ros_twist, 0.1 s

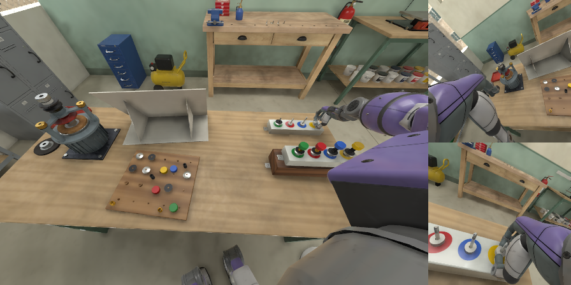R 402 -699 48, 11 12 -99, 75 -66 1, 8, tips 18 30 106, 18 62 108, 7 44 64, -10 42 57. L 339 382 429, 0 0 -100, -100 0 0, 96, tips 15 12 123, 21 -106 124, 4 -106 125, -12 -107 122. Base. Head -24 53. Camera 146 -30 567, 55 -25 -80, -41 -91 0

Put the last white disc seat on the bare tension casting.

right_twist: {linear: {x: 0.000, y: 0.000, z: -0.021}, angular: {x: 0.00, y: 0.00, z: 0.00}}
right_gripper: {position: 0.000}
right_thumb: {thumb_x: 0.000, thumb_y: 0.000, thumb_z: 0.000}
right_index: {index_x: 0.000, index_y: 0.000, index_z: 0.000}
right_middle: {middle_x: 0.000, middle_y: 0.000, middle_z: 0.000}
right_ring: {ring_x: 0.000, ring_y: 0.000, ring_z: 0.000}
left_twist: {linear: {x: 0.000, y: 0.000, z: 0.000}, angular: {x: 0.00, y: 0.00, z: 0.00}}
left_gripper: {position: 0.096}
left_thumb: {thumb_x: 0.000, thumb_y: 0.000, thumb_z: 0.000}
left_index: {index_x: 0.000, index_y: 0.000, index_z: 0.000}
left_middle: {middle_x: 0.000, middle_y: 0.000, middle_z: 0.000}
left_ring: {ring_x: 0.000, ring_y: 0.000, ring_z: 0.000}
cmd_vel: {linear: {x: 0.000, y: 0.000}, angular: {z: 0.00}}
head: {pan: 0.00, tilt: 0.00}
